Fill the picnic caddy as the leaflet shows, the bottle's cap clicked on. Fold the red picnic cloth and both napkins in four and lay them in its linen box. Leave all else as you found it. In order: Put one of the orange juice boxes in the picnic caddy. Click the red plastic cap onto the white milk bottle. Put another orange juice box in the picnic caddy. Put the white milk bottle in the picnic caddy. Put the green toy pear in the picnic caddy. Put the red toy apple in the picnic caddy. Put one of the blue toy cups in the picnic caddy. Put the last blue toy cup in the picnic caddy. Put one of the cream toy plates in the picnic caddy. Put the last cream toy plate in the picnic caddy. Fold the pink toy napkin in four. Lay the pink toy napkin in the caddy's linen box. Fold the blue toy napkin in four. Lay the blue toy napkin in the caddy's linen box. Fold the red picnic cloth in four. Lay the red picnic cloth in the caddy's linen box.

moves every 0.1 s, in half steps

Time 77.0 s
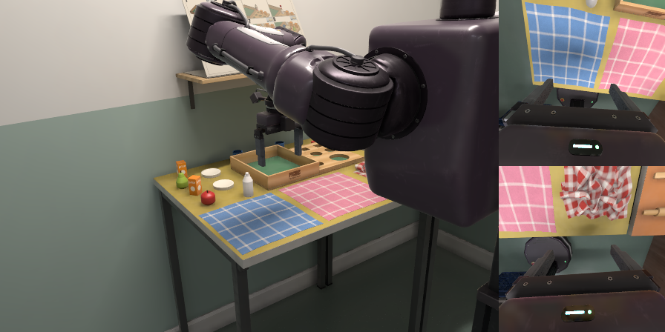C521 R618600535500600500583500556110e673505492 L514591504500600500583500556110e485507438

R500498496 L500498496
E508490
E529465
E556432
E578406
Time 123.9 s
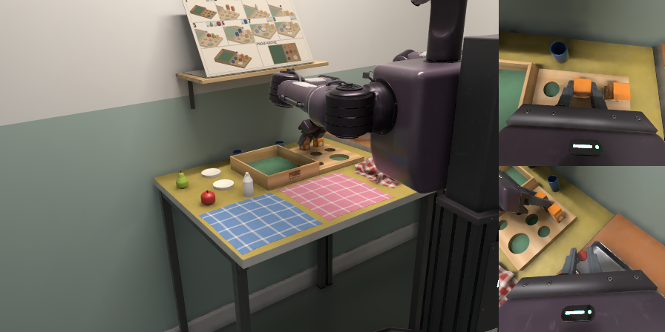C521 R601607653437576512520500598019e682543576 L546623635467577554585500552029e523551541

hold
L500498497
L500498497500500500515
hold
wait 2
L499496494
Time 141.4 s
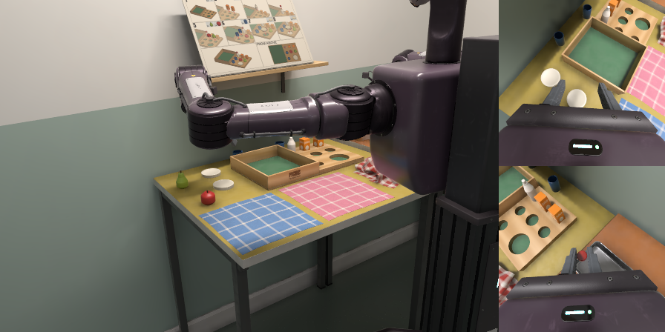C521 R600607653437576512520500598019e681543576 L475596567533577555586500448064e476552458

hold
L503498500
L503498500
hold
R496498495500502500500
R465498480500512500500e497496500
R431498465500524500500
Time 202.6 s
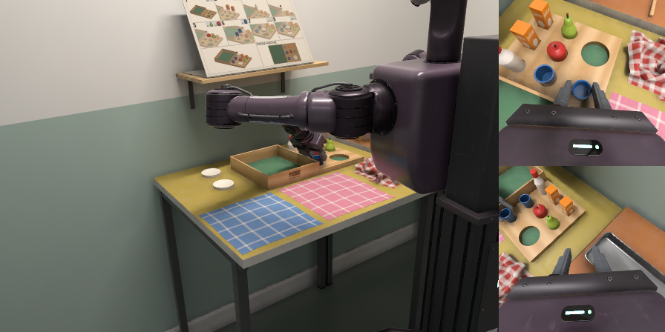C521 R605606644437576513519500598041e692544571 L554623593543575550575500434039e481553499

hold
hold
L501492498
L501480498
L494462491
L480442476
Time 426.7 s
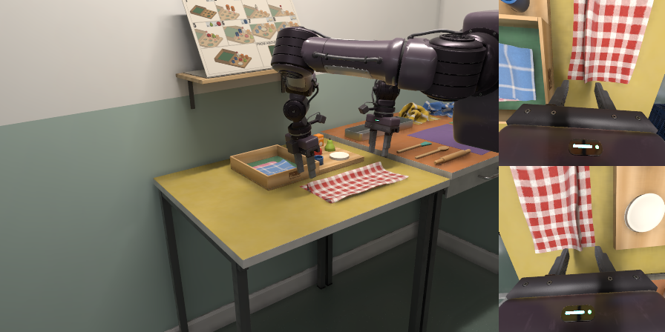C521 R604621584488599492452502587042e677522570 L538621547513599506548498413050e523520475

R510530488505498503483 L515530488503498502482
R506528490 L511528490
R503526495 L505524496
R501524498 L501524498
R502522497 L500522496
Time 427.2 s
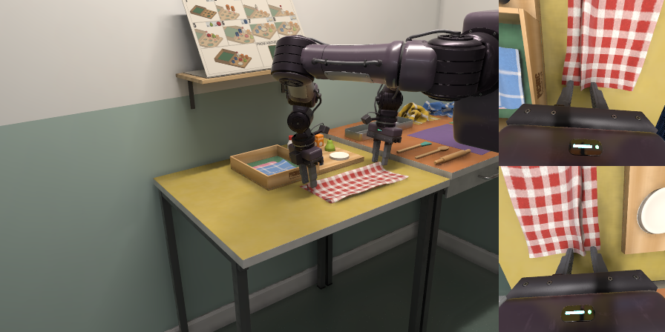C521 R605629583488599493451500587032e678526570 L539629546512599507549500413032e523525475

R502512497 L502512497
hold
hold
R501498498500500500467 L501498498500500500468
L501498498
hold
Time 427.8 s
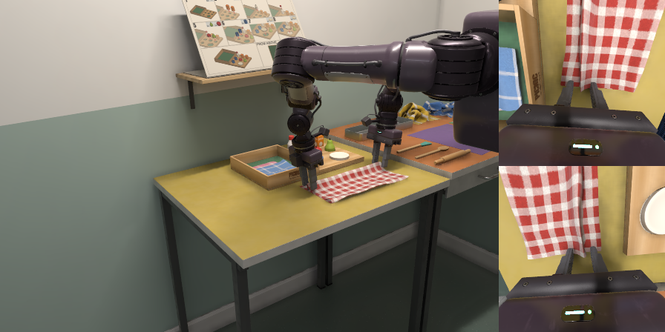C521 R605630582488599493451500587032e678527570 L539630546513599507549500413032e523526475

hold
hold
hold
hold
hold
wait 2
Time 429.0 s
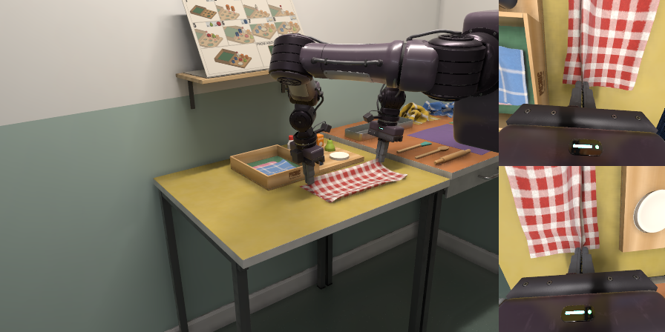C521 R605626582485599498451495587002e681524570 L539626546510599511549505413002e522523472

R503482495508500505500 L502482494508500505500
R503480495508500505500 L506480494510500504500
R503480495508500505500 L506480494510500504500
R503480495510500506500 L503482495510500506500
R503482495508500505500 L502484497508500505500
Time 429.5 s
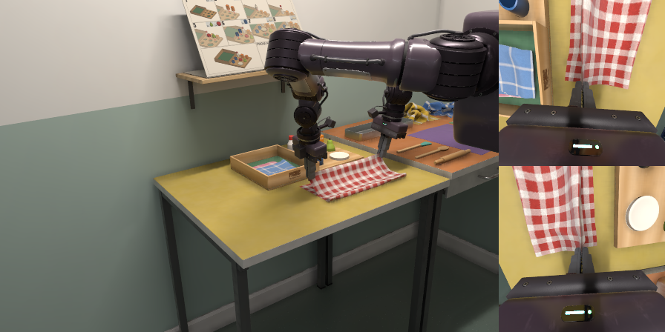C521 R605621581480598506451485586002e687522570 L540621545505598520548515414002e519521466

R505490496505500503500 L502488497505500503500
hold
R501500498
hold
hold
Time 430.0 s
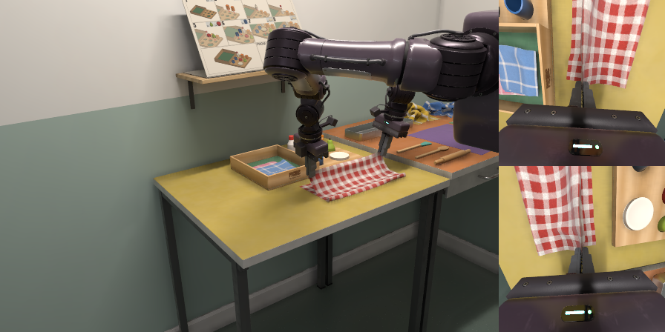C521 R606620581479597508452483586002e688521570 L540620545504598522548517414002e518520464

hold
L502500497
hold
hold
hold
R506488490 L505488489
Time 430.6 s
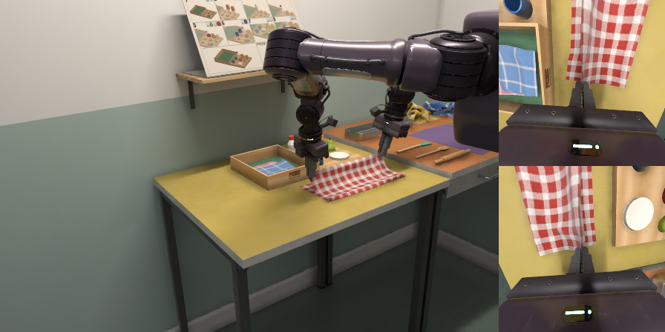C521 R606620581479597508452483586002e688521570 L540620544504598522548517414002e518520464

R512476481498502499500 L510476480498500499500
R514470478497502498500 L514470478
R514472478 L513470480497502498500
R514474478498500499500 L513472480
R513474480497500498500 L513474480498500499500
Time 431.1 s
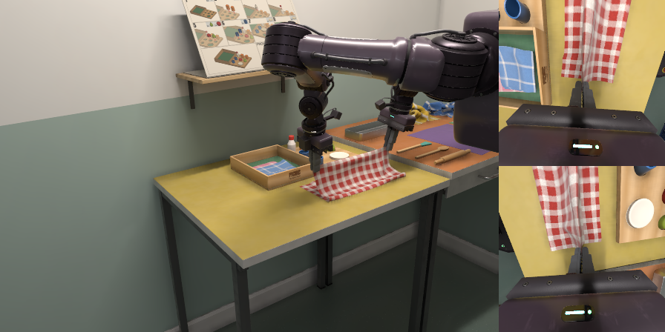C521 R609614576480598506452485586002e692518570 L543614540505598520548515413002e517517460

R514476478 L514478478
R513480475e507486497 L514480478
R515480476 L513480475
R515480476 L515480476
R515482476 L515480476e501488491
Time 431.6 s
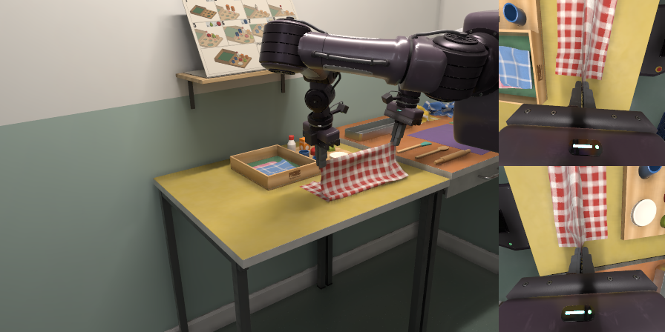C521 R613607570481598505452486587002e696515569 L547608533505598520548515414002e516515455

R515482476 L515482476
R516486475 L516488475498500499500
R515492472 L515492472
R515494472 L517494473
R516494475 L517494473
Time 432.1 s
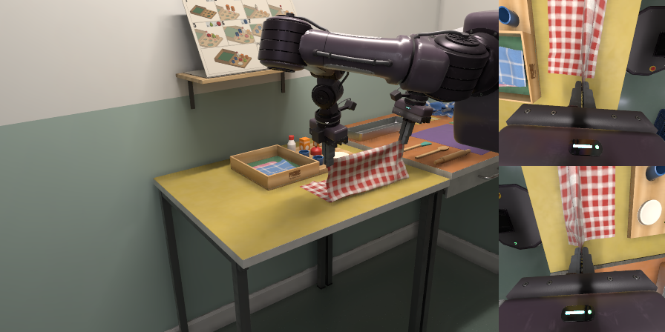C521 R617604563481598505452486587002e700514568 L551605526506598519548514413002e516514450

R516494475 L517494473
R517496473 L516496475
R516502475 L512502477
R512508477 L511508479
R511512479 L514510478
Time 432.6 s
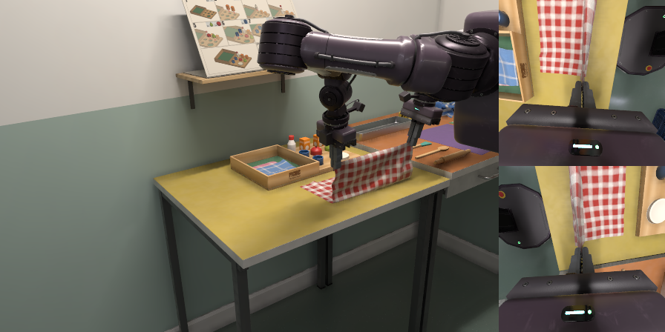C521 R621605556481598505452486587002e703515567 L555605520506598519548514413002e515515446

R512512481 L513510480
R513510480e498498499 L513512480
R512510481e500498500 L512510481
R502508497498500499500 L503506495
R494504510497500498500 L494504510497500498500
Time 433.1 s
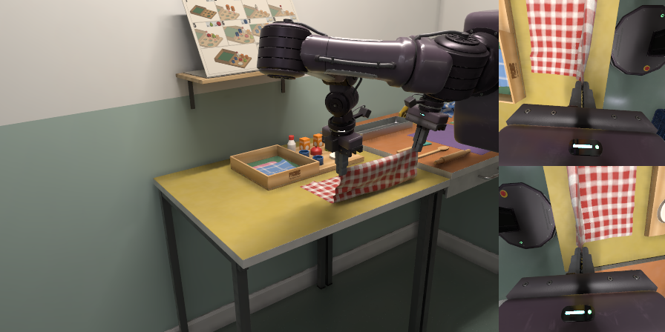C521 R623608553481598505452487587002e703516567 L557608516506598519548514413002e514516444

R491502518497500498500 L490504520
R490502520497500498500 L489502521497500498500
R488504523 L489502521e506492525
R486504526 L485504524
R484504525 L484504525
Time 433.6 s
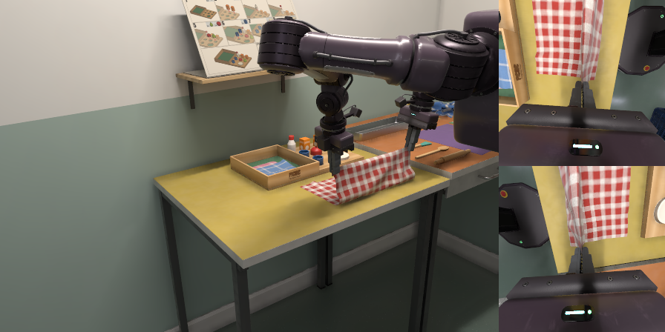C521 R619609559483599502452490587002e700516568 L553609522507598516548510413002e515515450

R484504525 L485504528
R487506525502500501500 L486506526502500501500
R488510523503500502500 L486510522503500502500
R489512521503500502500 L488510519
R487510520503502502500 L490510520503500502500
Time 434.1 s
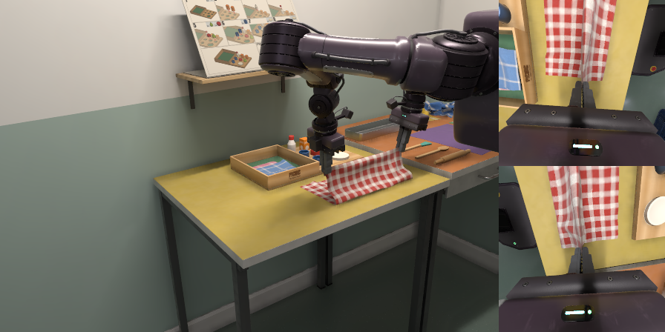C521 R615612566482598504452488587002e696518569 L549612529507598517548512413002e516516454

R487510520503500502500 L489512521503500502500
R489512521503500502500 L487512520503500502500
R490514520503500502500 L487514520503500502500
R490516520503500502500 L490516520503500502500
R490516520503500502500 L491516518503500502500
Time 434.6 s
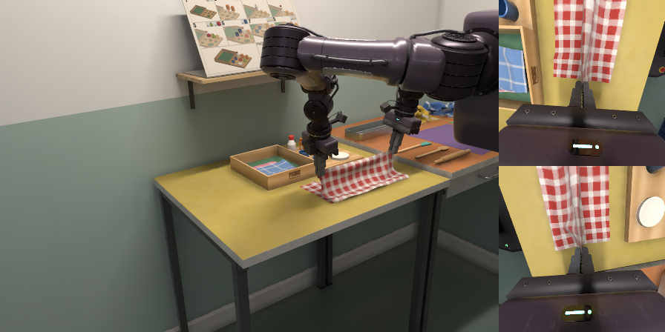C521 R611616572481598506452485587002e693520570 L545616535505598520548515413002e517519458

R491518518503500502500e480502502 L488516519503500502500
R489518517e480504502 L488516519503500502500
R488514519503500502500 L489516517e506504520
R494508510 L495508511502500501500
hold
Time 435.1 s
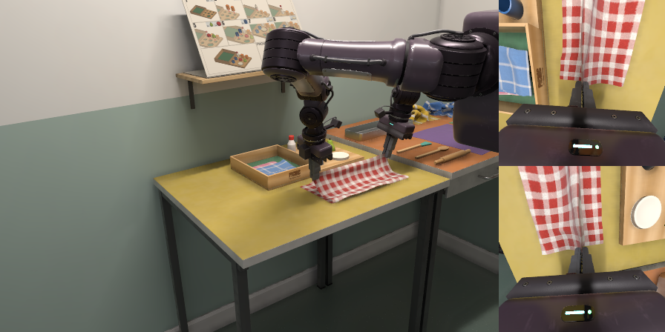C521 R608620577479597508452483586002e690521570 L542620541504598522547517414002e518520462

hold
hold
hold
hold
L500500500
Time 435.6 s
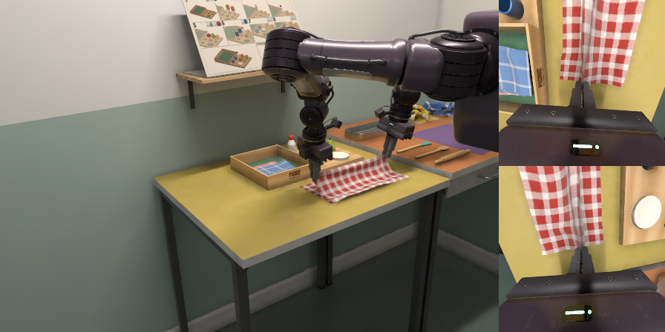C521 R608620577479597509452482586002e690521570 L542620540504598522547517414002e518520462

L500498500
R500498500
hold
R501500498
hold
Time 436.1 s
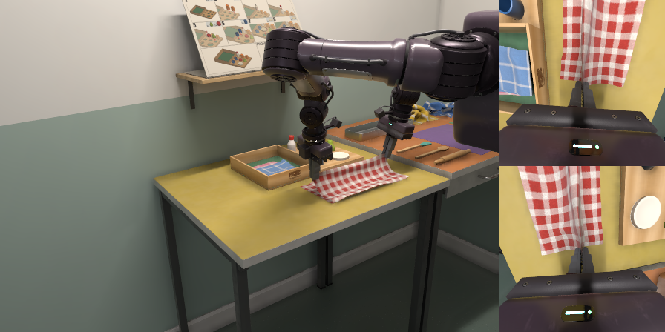C521 R608620577479597508452482586002e690521570 L542620541504598522547517414002e518520462

R501498498500500500540 L501500498500500500540
R501498498500500500540 L501498498500500500540
R501498498500500500540 L501498498500500500540
R501498498500500500540 L501498498500500500540
R501498498500500500540 L501500498500500500538
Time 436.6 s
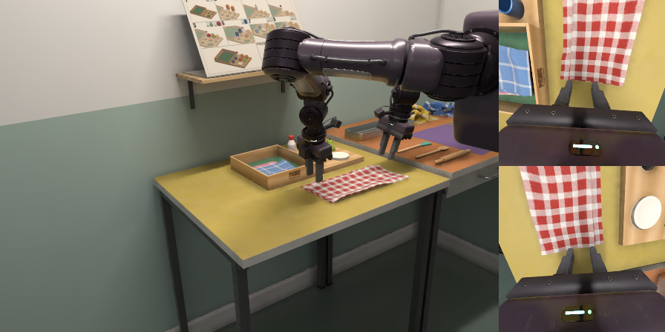C521 R608620577479598508452483586031e690521570 L542620541504598522547517414037e518520462

R501498498500500500529
hold
hold
hold
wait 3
R496514507496502488494 L499512509489500502494
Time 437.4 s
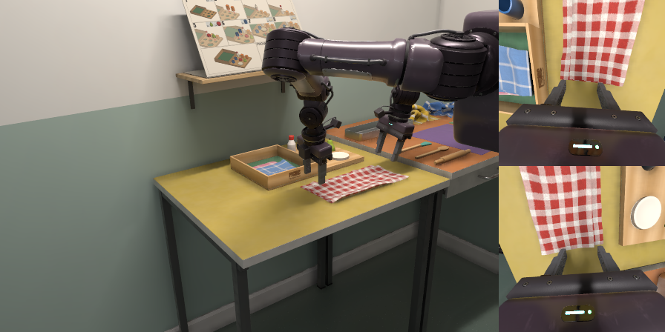C521 R608620577479598508452483586060e690521570 L542621541504598522547517414060e518520462

R490528515491502477489 L497526519476498504489
R485532519488502474500 L496532526471498505500
R487530518490502475500 L497530524472500506500
R491526506495500485500 L501526513485500505500
R499524497 L502522501
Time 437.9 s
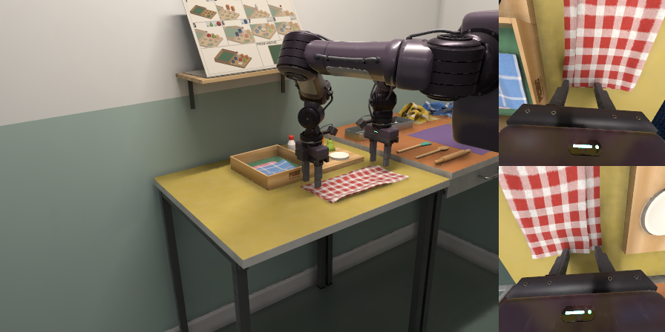C521 R604629581500600500452500588049e670524569 L541629547500600500548500412049e527523482

R503518495 L502518494500500500500
R502514497 L502512497
R503510499 L501508498
R502506501 L500506500
L501504498
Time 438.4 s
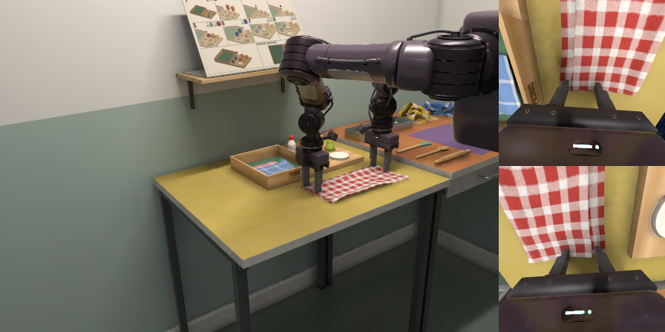C521 R605633581500600500452500587049e669527569 L541633546500600500548500412049e528526483

R499500497
hold
hold
hold
R503498499502502501496 L501500498502500501496
R504498498503502502492 L501500498503500502492
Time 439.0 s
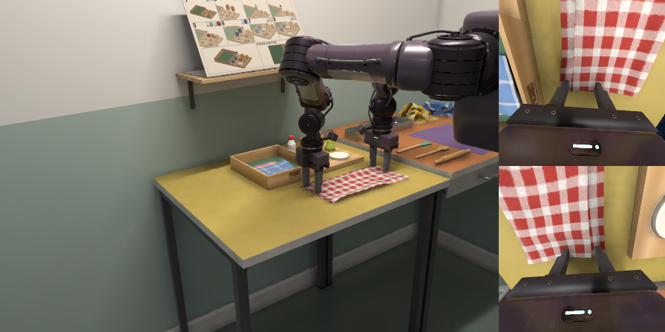C521 R605633581500600501452499588049e669527569 L541633546500600500548500412049e528526482

R502498497502500501500 L502500497
R503500495500500500488 L503500495502500501490
R503500495
R503500495500500500496 L502500494500500500496
R504500493 L503500492
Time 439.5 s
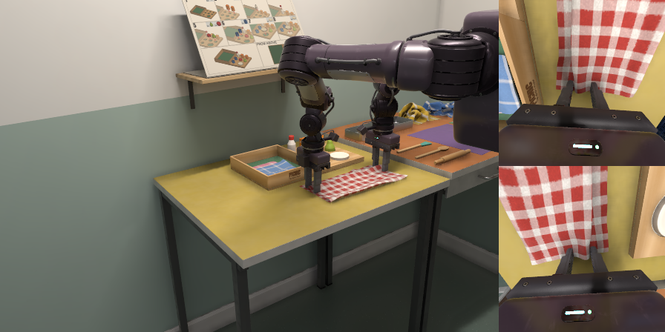C521 R605633580499600501452498588033e670527569 L542633545499600501548502412033e527526481

R504498493500500500497 L504500493502500501496
R503498495
R503500495500500500497 L503500495500500500500
R503500495 L504500493
R503498495
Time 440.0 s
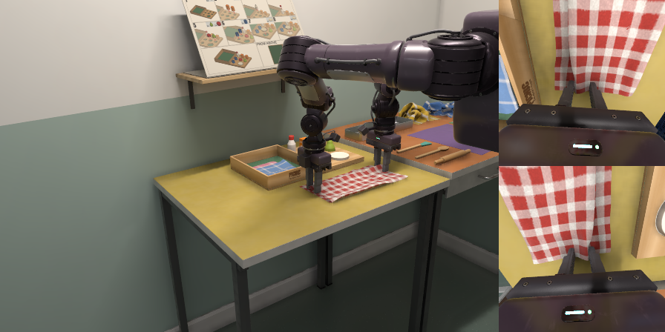C521 R606633579499600501452499588026e671527569 L542633544499600501548502412029e527525481

L502500497
hold
hold
R502500497502500501497 L502500497500500500494
R502500497502500501493 L503500495500500500490
R503500495 L503500495
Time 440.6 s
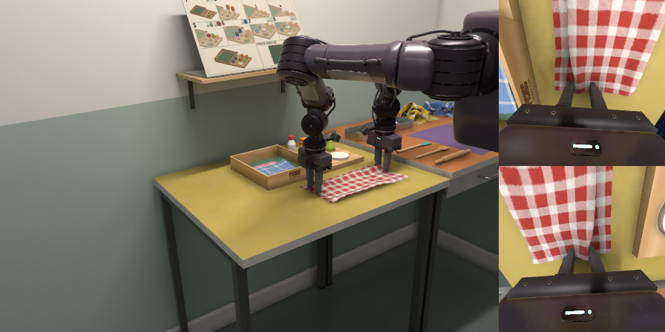C521 R606633579499600502452498588026e671527569 L543633544499600501548502412029e526525480

R503500495500500500490 L503500495500500500490
R503500495500500500490 L503500495500500500490
R503500495500500500495 L502500494500500500492
R504500493 L502500494
R504498493500500500494 L503500495502500501491
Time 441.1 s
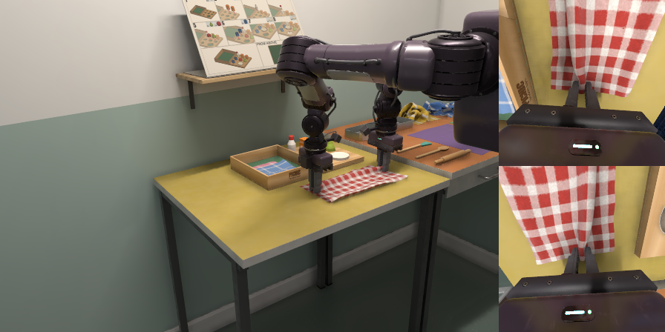C521 R606633578499600502452498588012e672527569 L543633543499600501548501412012e526525480

R504500493500500500494 L504500493502500501494
R503500495500500500495 L504500493500500500494
R503498495500500500495 L504500493500500500495
R505500496 L503500495500500500495
R505500496 L502500497
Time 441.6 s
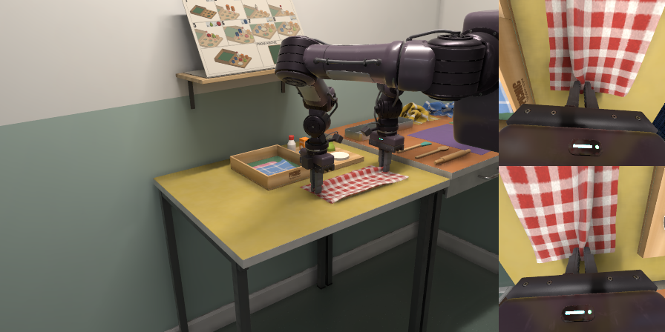C521 R607633576499600502452498588009e673527569 L544633541499600502548502412009e525525479

hold
hold
hold
hold
R501494498 L502496497e501494503
R502488497499500502500 L503490495501500498500e502492501
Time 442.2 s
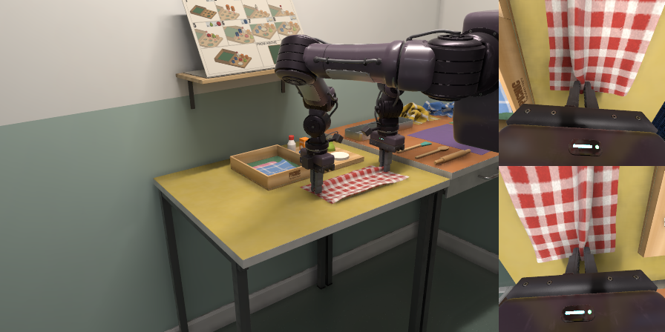C521 R607632576499600502452498588009e673527569 L544633541499600502548502412009e525525479

R502486497 L502486497
R502486497499500502500 L502484497503500499500
R504480493501500506500 L504480493504500498500
R506474487502500508500 L507474488507500497500
R507472485502500508500 L507472485509500496500
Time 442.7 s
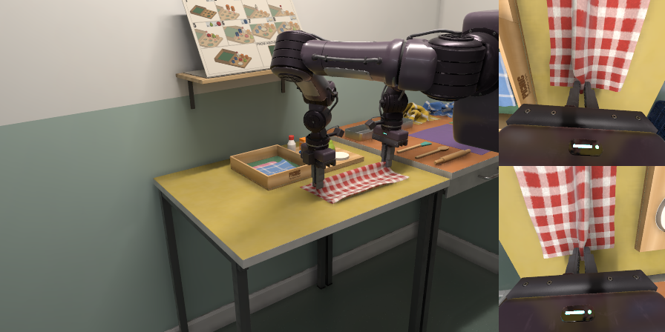C521 R608627574494600502452496588009e678525570 L545627539501600506548505412009e523522474

R509472486502500508500 L507472485509502496500
R507472488502498508500e526482500 L507472488508502498500
R507474488502498508500 L506474490507500497500
R505484492 L505484492
R502494497 L503494495
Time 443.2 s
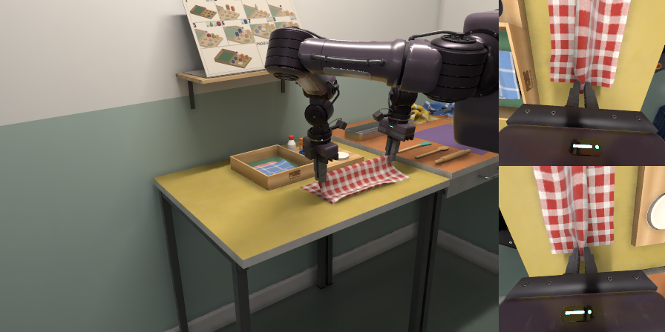C521 R610621572488599503452491587009e685521570 L546621537504599512548508413009e519520466

hold
hold
L501498498502500501500
hold
hold
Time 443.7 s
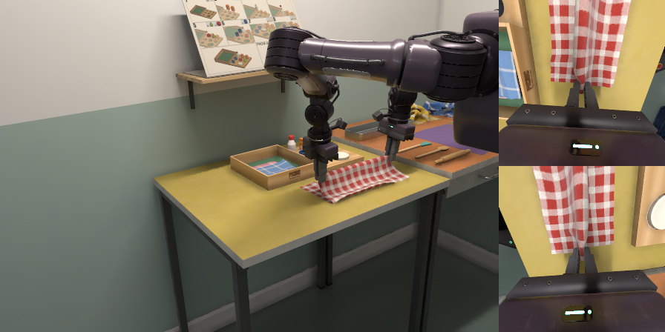C521 R610621572488599503452491587009e685521570 L546621537504599512548509413009e519520466

hold
R506490490499500502500 L506490490501500498500
R513480480498500503500 L511482479
R513476475498500503500 L514476474502500497500
R514476474498500503500 L514476474e494488480
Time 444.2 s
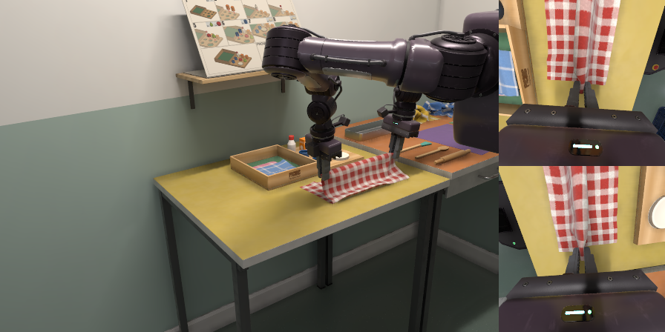C521 R611618568486599502452491587009e689520570 L548618533505599513548509413009e518519462

R515478476498500503500 L512478477500502496500e494488480
R514480478498500503500 L514478478502502494500e493494477
R513484475 L516484475e493496477
R515488472 L515488472
R516492470 L514492471
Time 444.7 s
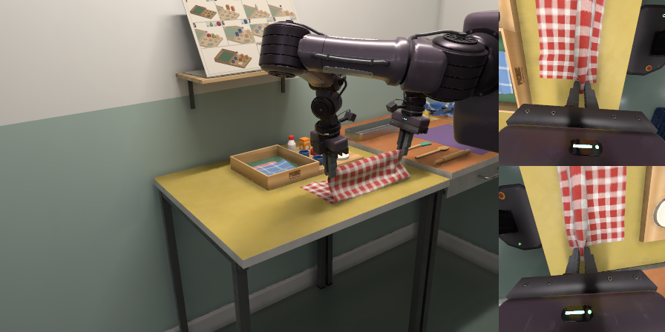C521 R616613561484599501452491588009e695518569 L552613526508599514547509412009e516517455

R516492470 L515492472
R516492470 L516492470
R515492472 L516492470
R515498472 L515498472
R514504474498500499500 L515504472498500499500
